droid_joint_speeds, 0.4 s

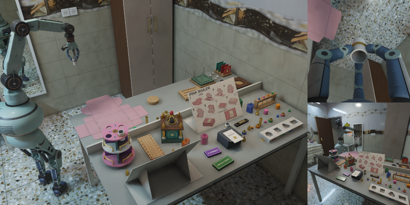R joints 38 17 89 4 70 -75, 394 -301 352, -1 1 -100, 81 59 0, 30, tips 0 -22 147, 20 12 147, -20 11 146. Torso joints 308. Base. Camera -1500 -1327 1271, 81 16 -56, 17 -98 -4

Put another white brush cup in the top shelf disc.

[0.00, 0.00, 0.00, 0.00, 0.00, 0.00, 0.89, 0.000, 0.000, 0.000, 0.000, 0.000, 0.000, 0.000, 0.000, 0.000, 0.000, -0.130, -0.014, 0.194]
